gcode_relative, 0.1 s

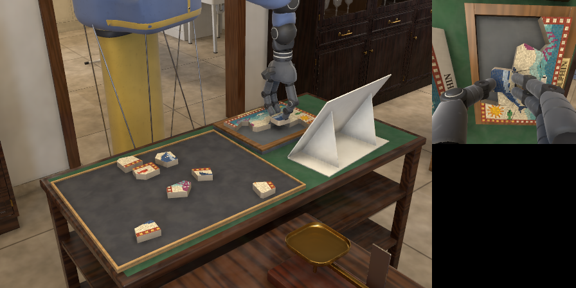R 759 -224 78, 0 0 -100, -94 34 0, 29, tips 0 -27 177, 15 23 179, -15 26 179. Camera 1423 -1535 710, -51 73 -46, 82 57 -2

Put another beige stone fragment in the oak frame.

G91 G1 X-0.3 Y1.8 Z-1.2 A0.1 B-0.1 C1.2 S14.4
